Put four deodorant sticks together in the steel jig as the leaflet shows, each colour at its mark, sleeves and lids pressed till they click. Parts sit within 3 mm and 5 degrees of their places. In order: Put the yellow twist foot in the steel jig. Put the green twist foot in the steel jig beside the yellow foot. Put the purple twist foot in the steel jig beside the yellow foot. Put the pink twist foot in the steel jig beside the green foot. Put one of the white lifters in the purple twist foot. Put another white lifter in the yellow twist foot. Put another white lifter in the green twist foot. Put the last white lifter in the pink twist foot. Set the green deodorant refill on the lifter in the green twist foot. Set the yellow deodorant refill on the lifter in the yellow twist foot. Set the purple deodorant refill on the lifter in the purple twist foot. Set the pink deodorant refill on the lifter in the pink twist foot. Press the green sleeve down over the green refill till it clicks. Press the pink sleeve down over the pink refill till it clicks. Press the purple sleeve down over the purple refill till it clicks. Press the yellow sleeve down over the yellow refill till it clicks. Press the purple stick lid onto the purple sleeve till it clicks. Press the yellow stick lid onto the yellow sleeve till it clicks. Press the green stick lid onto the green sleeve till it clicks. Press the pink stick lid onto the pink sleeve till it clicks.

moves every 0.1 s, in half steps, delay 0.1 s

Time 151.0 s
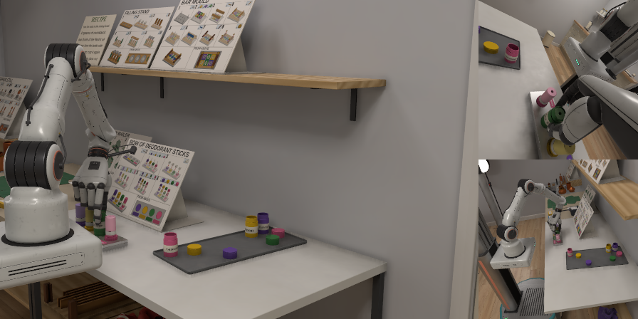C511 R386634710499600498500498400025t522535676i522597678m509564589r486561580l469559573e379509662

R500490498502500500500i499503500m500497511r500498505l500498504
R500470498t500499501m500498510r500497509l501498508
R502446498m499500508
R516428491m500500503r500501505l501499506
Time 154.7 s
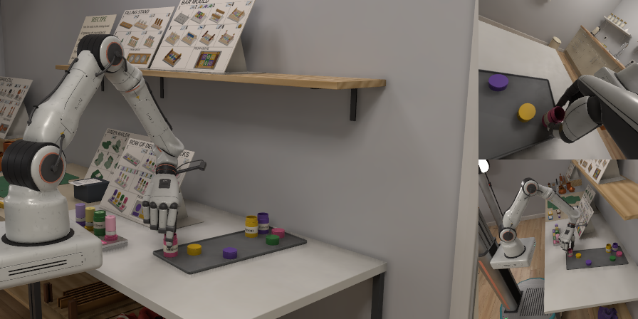C511 R448640675500600498500498400022t522537677i522597679m509562605r486557594l470555584e406503648

Rt501519495i502481495m500499495r500500496l501501496
Rt502526493i503475493r500500496
R496496498t502525493m500500495r500500496l501501496
R482482505m500500495r500500496l501501497
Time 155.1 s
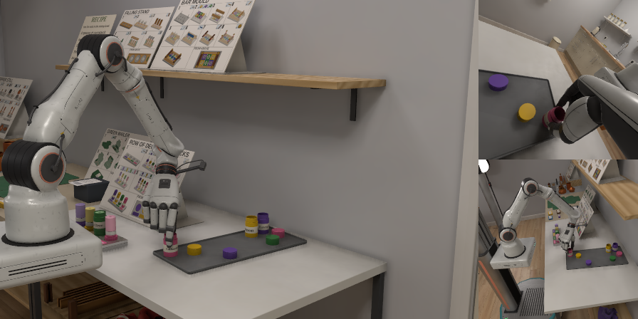C511 R448640675500600498500498400019t522538676i521595678m509561600r486557589l470556580e406503648

R465464514r500500496l501501497
R441452523m500500496r500501496l500501497
R424446530m500500496r499501496l500500497
R416446535m500500496r499501496l500501497
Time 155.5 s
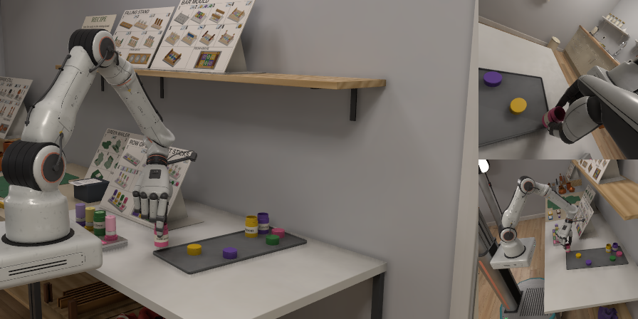C511 R438632680500600498500498400019t522538676i521595678m510562595r486558585l470558577e401500646

R414446537m500501496r499501496l500501497
R414448537
R414450537m500502498r500502498l500501498
R412454537
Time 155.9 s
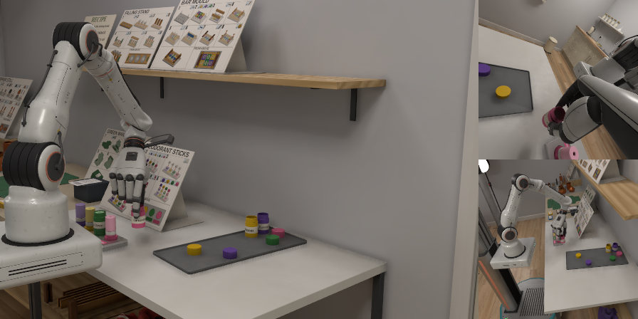C511 R420620688501600498500498400020t522538676i521595678m510563590r486559581l469559573e391496644

R412460537
R422474534m500500499r499502499
R437488528
R461504516
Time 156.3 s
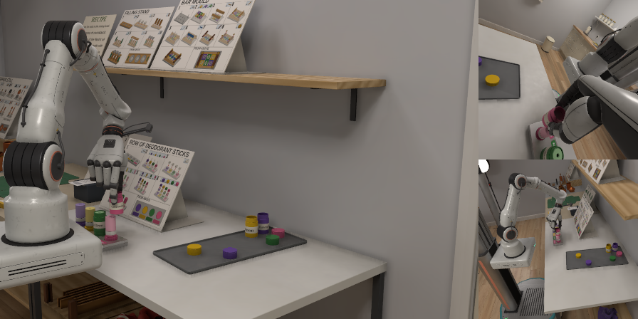C511 R401613696501600498500498400020t522538676i521595678m510564589r486561580l469559572e384495644

R482514507
R496512502
hold
hold
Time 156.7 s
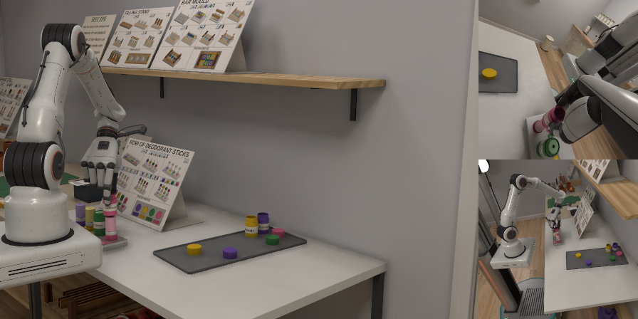C511 R398615698500600497500497400020t522538676i521595678m510564589r485561580l469559572e382496647

hold
hold
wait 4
R502506498t502533490i505468490
R502514500t503535489i506467489
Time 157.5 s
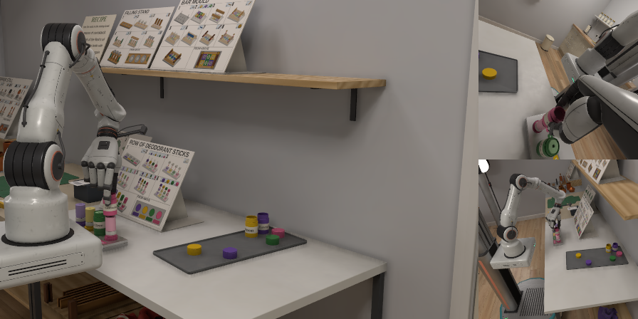C511 R398615698500600498500498400020t522538676i521595678m510564589r485561580l469559572e382496647

R502520500t503535488i506466488
R502526500r500500499
R500540498
R500552498
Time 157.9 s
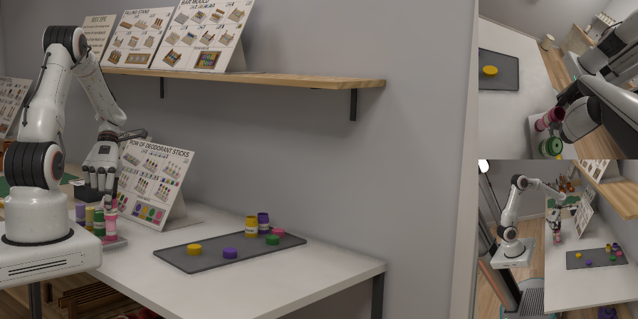C511 R398620699500600497500497400019t521539676i522595678m510564589r485561580l469559572e383498649

R500552496
R502544498
R500532498
R500522498
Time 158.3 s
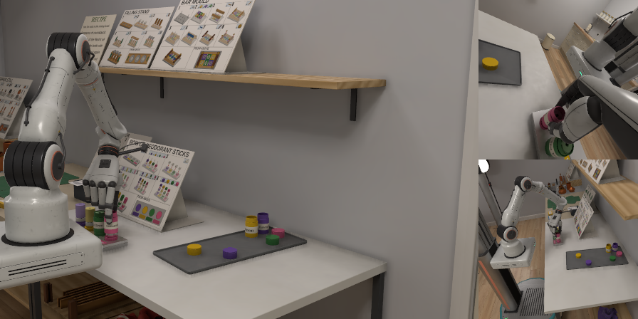C511 R398631699500600497500497400019t521539676i522595678m510564589r485561579l469559572e383502655

R500516498
R502518498
R502520498
hold
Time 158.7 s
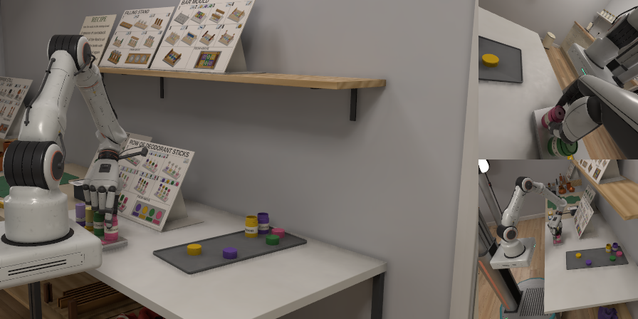C511 R398634699500600498500498400019t521540676i522596678m510564589r485561579l469559572e383504656

hold
R504508496t502518496i502482496
R506500496t500499500i500499500
R506500496i500501500
Rt500499500i500501500
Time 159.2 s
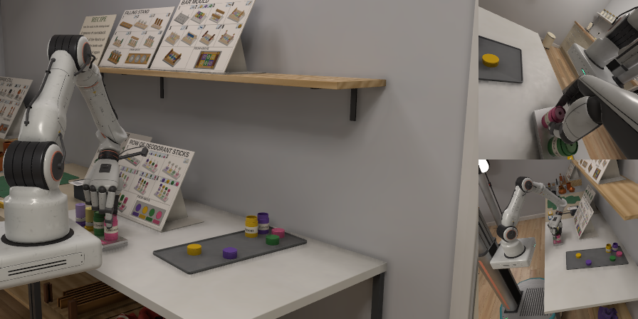C511 R398634699500600498500498400020t520539676i521597678m510564589r485561579l469559572e384503656

R502500498t501499500i501502500
R500498498t501498500i501502500
R500496498t501494500i500505500m500499506r500498505l501498504
R500490498t501494500m500499508l500498504
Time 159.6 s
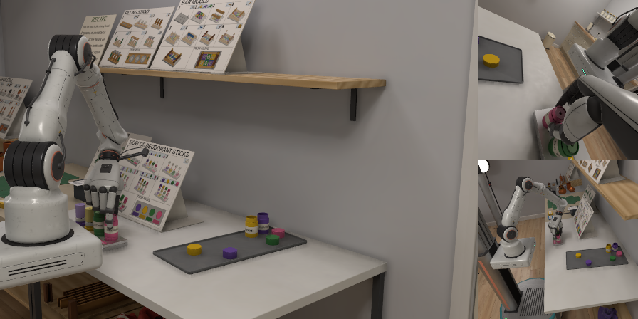C511 R399634699500600498500498400024t521536676i522599678m510564589r485561579l469559572e384503656

R502468498i499501500m499499508r500497510l501497508
R508446500500498500500m499500509r500499506l500499505
R537438508500490500500i500499500m499500508r500500505l501499503
R569440518500482500500m500500503r500500503l501500502
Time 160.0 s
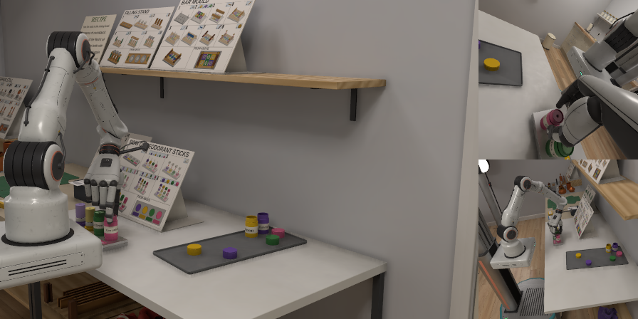C511 R399627699500600498501498400030t521531676i521602678m509562598r486558589l469556580e384501653

R592456525500476500500m500500503r500500503l501500502
R600472528500472498500m500500502r500500503l500500502
R606482528498470496500r500499502l500500503
R604484528500468496500r500499502
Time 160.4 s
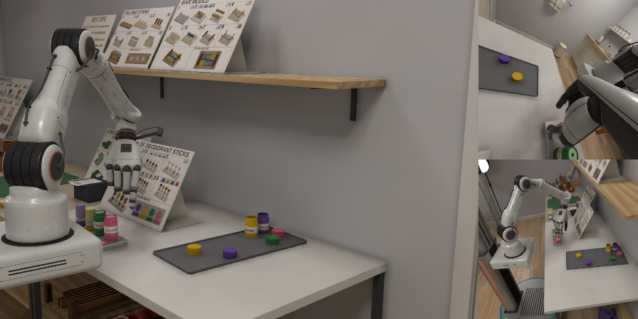C511 R418617704499600499518499402030t522531676i522602678m509562604r486558592l469556582e388500651

R604486528502466498500m500500501
R606486528500464498500
R606490528500464496500
R606494528502464496500l501499500
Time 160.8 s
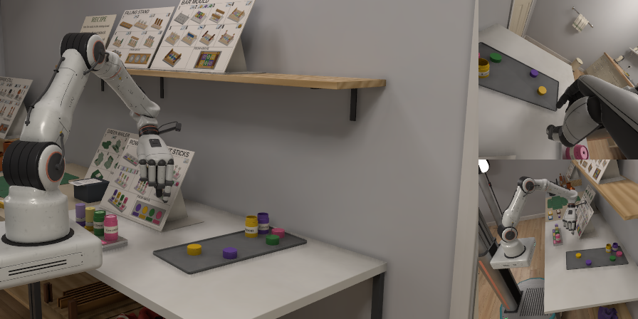C511 R441614710500600498542498409030t522531676i522602678m509562605r486557594l469556584e394503653

R608500530502462496500
R606502528502462496500
R606508528502462496500
R604510528504464498500
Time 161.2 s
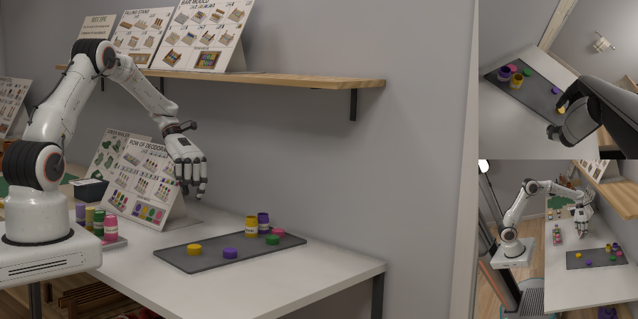C511 R464614717501600498565498424030t522531676i522602678m509562605r486557594l470555584e401506654

R606516530504464498500
R606518528504464496500
R606522528504466496500
R602522528504468498500
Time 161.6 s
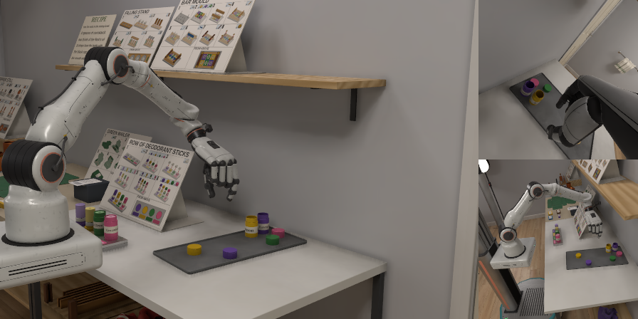C511 R487617723501600498583498445030t522531676i522602678m509562605r486557594l470555584e410512656

R602524528502468498500
R600524526504470496500
R587524523504476496500
R569522518504482496500
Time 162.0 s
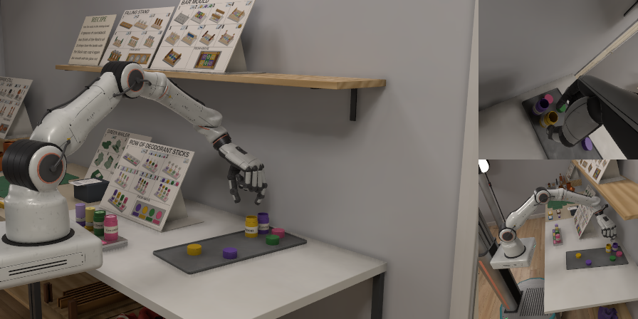C511 R509623730502600499594498466030t522531676i522602678m509562605r486557594l470555584e420522658

R545520510504488496500
R520518503
R506510502
hold
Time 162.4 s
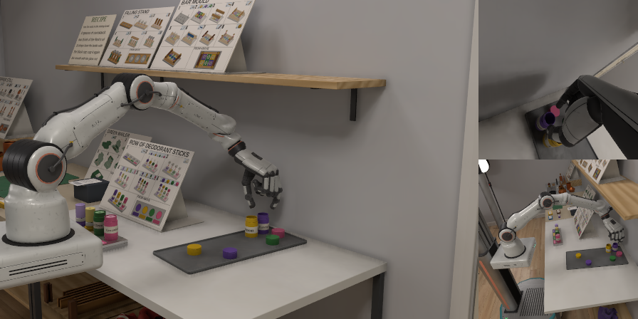C511 R520627733503600500597497475030t522531676i522602678m509562605r486557594l470555584e425529659

hold
hold
R500516496
R500536496
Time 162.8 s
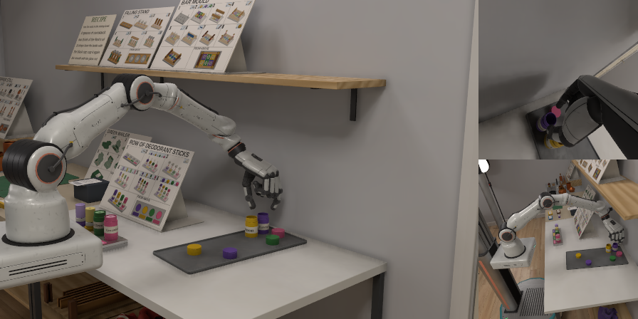C511 R520628733504600500597497475030t522531676i522602678m509562605r486557594l470555584e425529659

R500546496
R500540498
R498528498
R498516498
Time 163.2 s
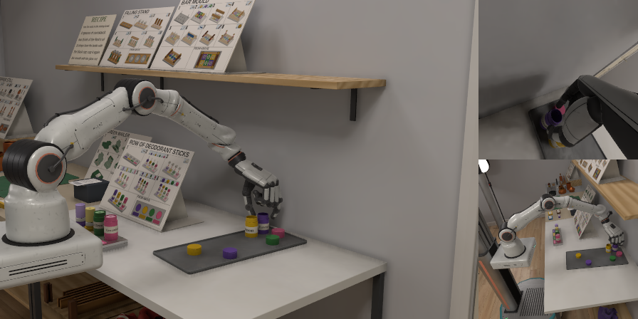C511 R520637733503600500597497475030t522531676i522602678m509562605r486557594l470555584e426533661

R500506498
hold
hold
hold
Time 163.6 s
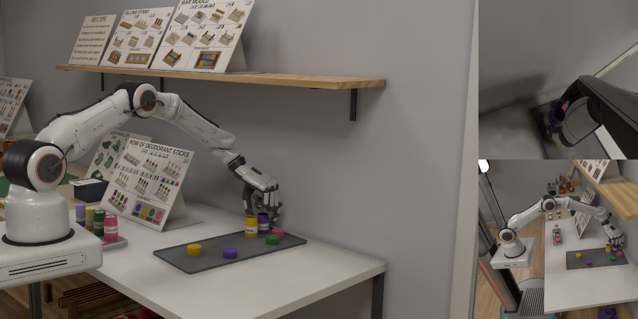C511 R520639733504600500597497475030t522531676i522602678m509562605r486557594l470555584e427535661

hold
Rt500502500i500497500
Rt500504500i500495500
hold
Rt500503501i500495500
Rt499503501i499495500
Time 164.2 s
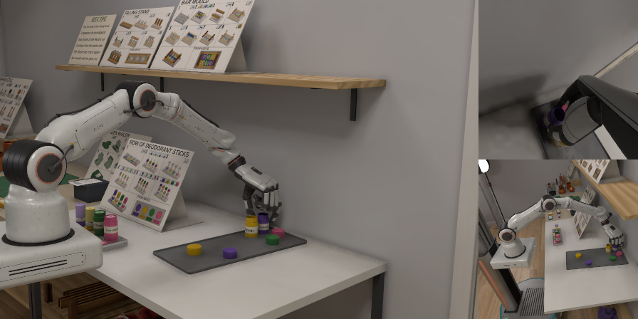C511 R520639733504600500597497474025t522534676i522598678m509562605r486557594l470555584e427535661

Rt499503500i499495500
Rt500501500i500499500
Rt501510498i501490498m500500498r500500498l500501499
Rt502519495i503481494m500500495r500500496l501501496
Rt502526493i503475492r500500496
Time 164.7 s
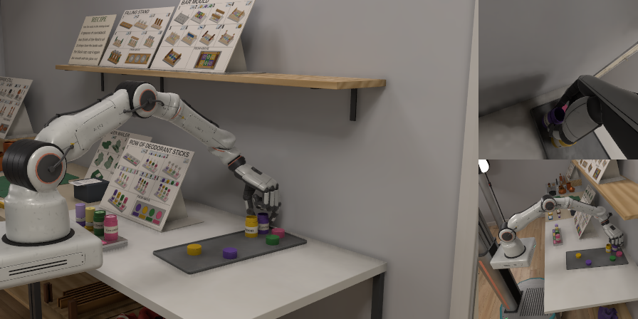C511 R520639733504600500597497474022t521535677i522596678m509562605r486557594l470555584e427535661

R500494498m500500495r500500496l501501496
R500472498t502526493i503476493m500500496r500500496l501501496
R498444498t503526493m500500496r500500496
R498416496m500500496r500501496l500501497
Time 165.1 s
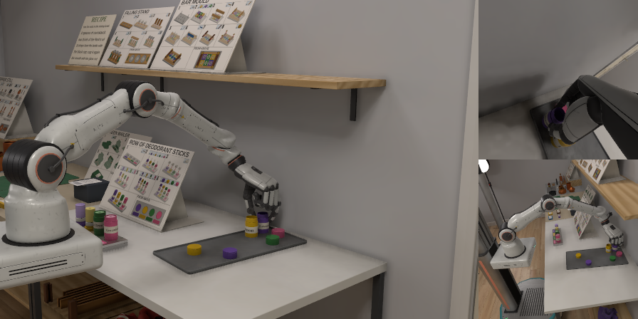C511 R520637733504600501597497474020t521537677i521594678m509562598r486557588l470557579e426534661

R494402496m500500496r500501496l500501497
R474404493m500500496r500501496l500501497
R447418491m500500496r500501496l500501497
R419450487
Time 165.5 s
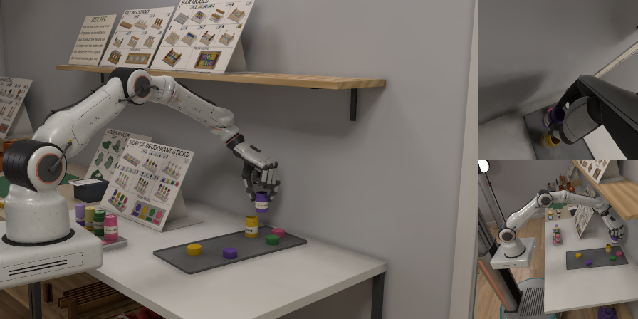C511 R518618733504600501597497475020t521537676i521594678m509562593r486558583l470558575e422523657

R399480486m500501497r499502498l500501498
R391498484
R393500484
R393500484m500501499r500502499
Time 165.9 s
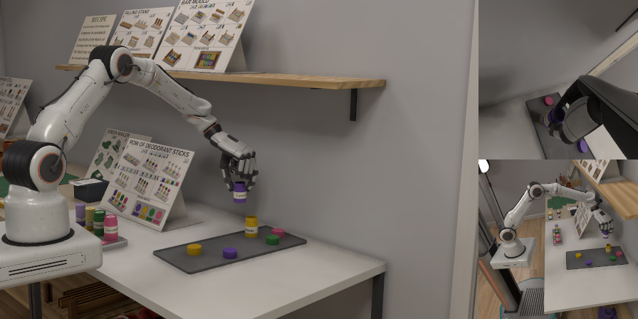C511 R498612730505600501597496475021t521537676i521594678m509563590r486559580l469559572e411509652

R391500484
R393500486
R393500486
R391500488
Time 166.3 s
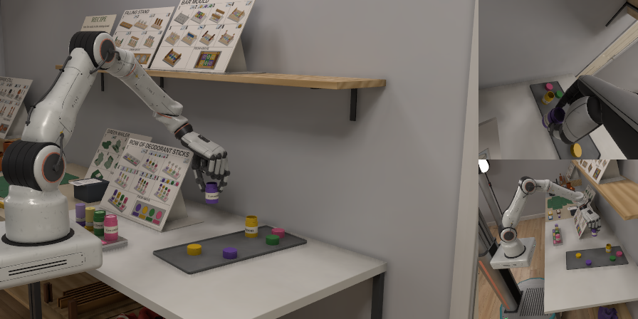C511 R474612728505600501597496474021t521537676i521594678m509564589r486561580l469559572e400500647

R389500490
R391500494
R392500496
R392500498
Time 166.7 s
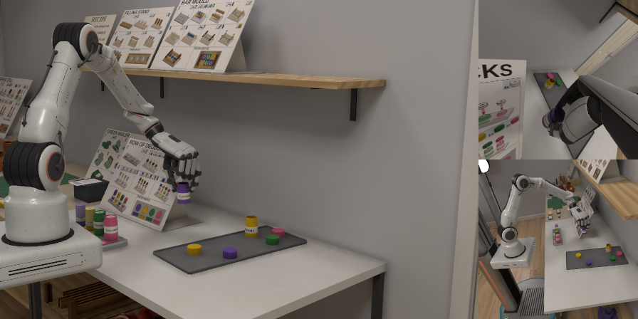C511 R450612726505600501597496474021t521537676i521594678m509564589r486561580l469559572e390495644

R390500498
R392500500
R390500504
R392500506
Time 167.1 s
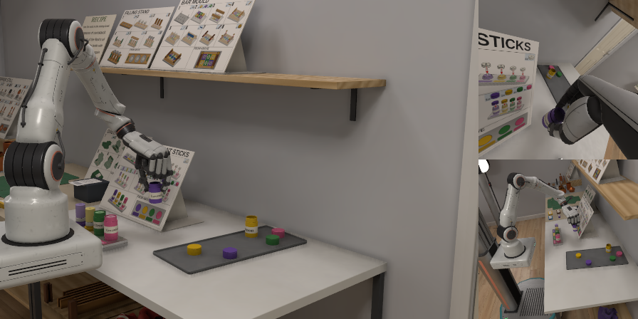C511 R426612726504600501597496474021t521537676i521594678m509564589r486561580l469559572e381494643

R392502508
R392502510
R393500512
R391500512
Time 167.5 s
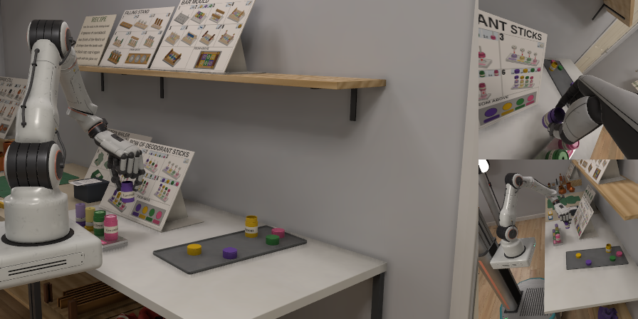C511 R403612729504600501597496474021t521537676i521594678m509564589r486561580l469559572e373494645

R391500512
R393500512
R395500514
R410504511
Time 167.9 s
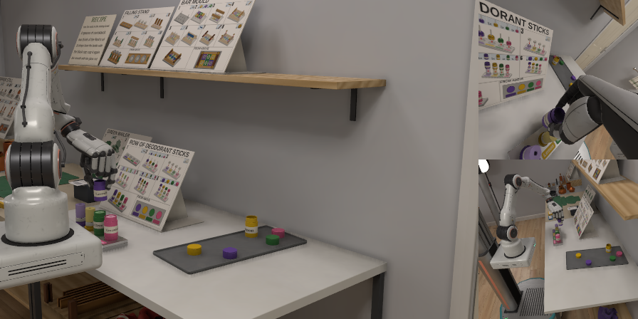C511 R379612732504600500597496474021t521537676i521594678m509564589r486561580l469559572e364498648

R428508508
R458514504
R484516501
R496512500
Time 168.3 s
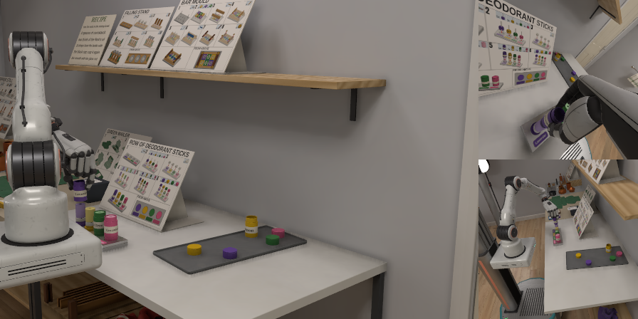C511 R364614734504600500597496474021t521537676i521594678m509564589r486561580l469559572e357502651

hold
hold
hold
hold
R504506498500500502500t504534489i505469489
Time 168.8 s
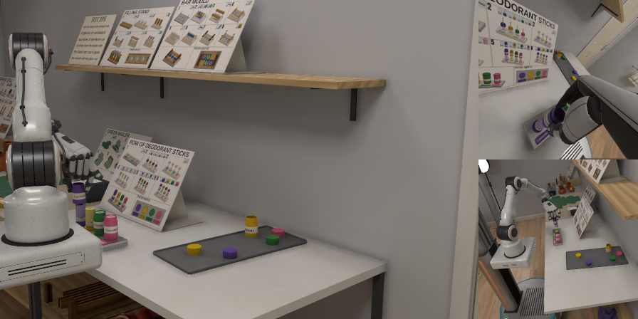C511 R363615734503600500597497474021t521537676i521594678m509564589r486561580l469559572e357502652

R504512500498500502500t505536488i506467488
R504520500i506466488
R502528500
R502542498
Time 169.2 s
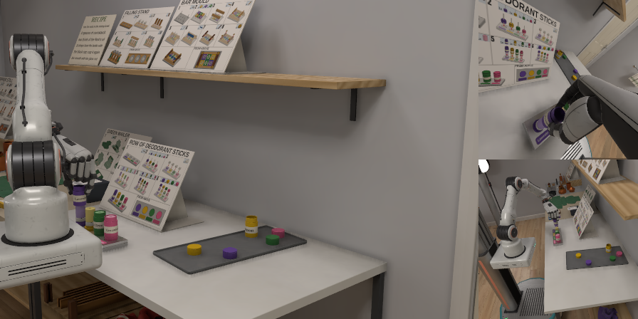C511 R363618734502600499597498474020t521538676i522594678m509564589r486561580l469559572e357503653

R500552498
R500552498
R500542498
R502530498
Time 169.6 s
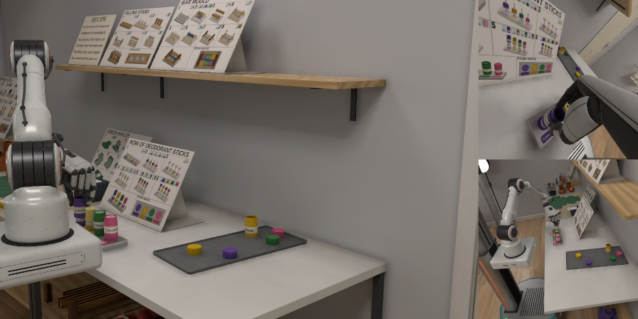C511 R363629735502600499597498474020t521538676i522594678m509564589r486561580l469559572e356508657

R502520498
R502516498
R502520498
R502520496
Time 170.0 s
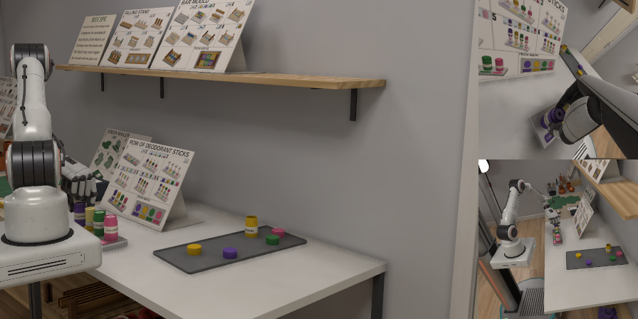C511 R363633735502600500597498474020t521538676i522594678m509564589r486561580l469559572e355509659

R502518496
hold
hold
R502508498t502518495i503482495
R504500498500500500500t501500500i500499500
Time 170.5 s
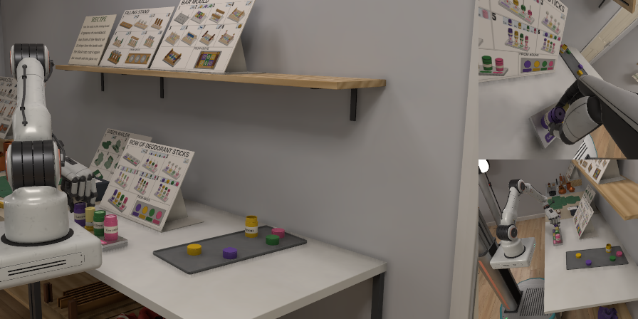C511 R363633735502600500597498474020t521538676i522595678m509564589r486561580l469559572e355510659

R504500498t500499500i500501500
Rt500499500i500502500
R502498498t500499500i500502500
Rt500498500i500502500
R502494498t501495500i500505500m500499506r500497504l501498504
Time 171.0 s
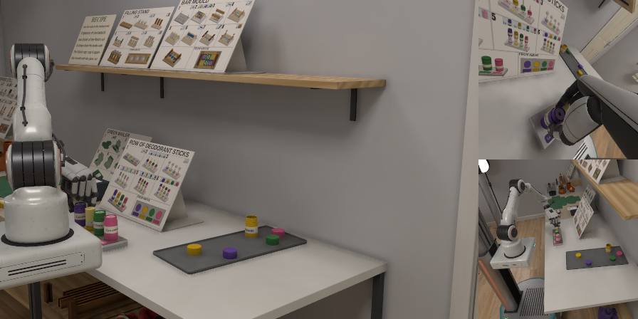C511 R364633735502600500597498474025t520534676i522598678m509564589r486561580l469559572e355509659

R502490498i500504500m500499508r500496505l500498504
R500470500t501497500m500501510r500497509l501497508
R502448500m500500509r500499505l500499505
R514426497m500499508r500500504
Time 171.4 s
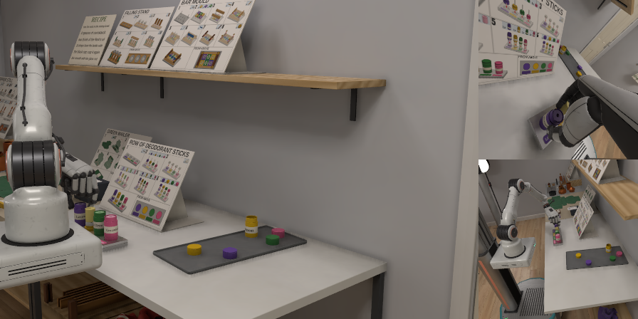C511 R364629735502600500597498474031t521530676i522602678m509563598r486557587l469556578e356508658

R530420494m499500503r500500503l500500502
R560438495m499500503l501500502
R588464493m500500502r500500503l501500502
R604484490498498500500r500500503l501500502
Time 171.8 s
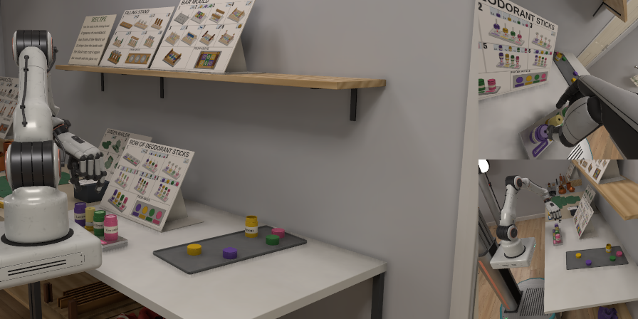C511 R373614734502600500597498474031t521530676i522602678m509562604r486557591l469556582e361501651

R606488490500498498500l500500502
R604488490r500500502
R604488492l500499502
R606490490500498498500t500501500
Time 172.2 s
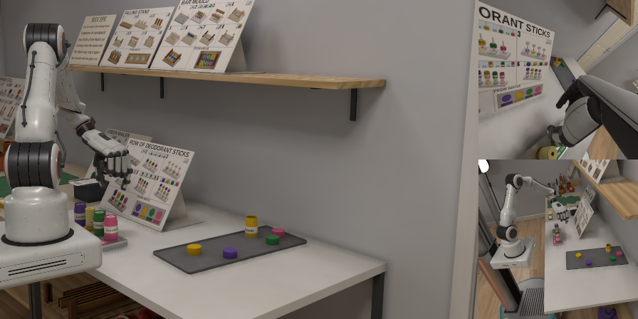C511 R399612732502600500597498476031t521530676i522602678m509562605r486557594l469556584e372496646

R606492490
R604494490
R604496490
R604500492502498498500
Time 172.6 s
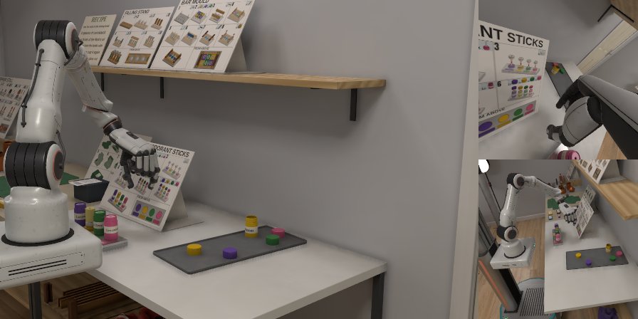C511 R419611730501600500597499477030t521531676i522602678m509562605r486557594l469555585e378494645

R606502492
R606504490
R604506490
R602510492500498496500
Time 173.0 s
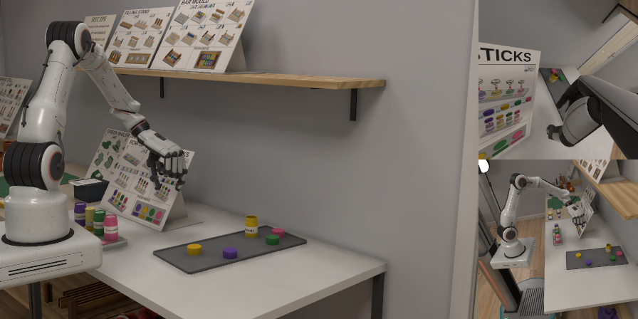C511 R442611729501600500597499478030t521531676i522602678m509562605r486557594l469555585e387495644

R602514492
R600516492502498498500
R600518490
R602520490
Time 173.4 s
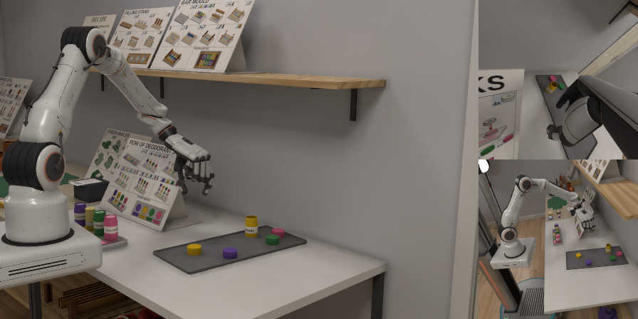C511 R465615727502600500598498479030t521531676i522602678m509562605r486557594l469555585e396498646

R600522492
R602524492502498496500
R600524490
R600522490
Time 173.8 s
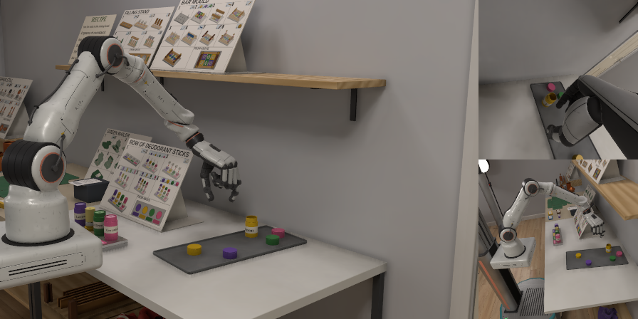C511 R488620725502600500598498480030t521531676i522602678m509562605r486557594l469555585e406504649

R596522493
R582522493
R564520494
R536520496
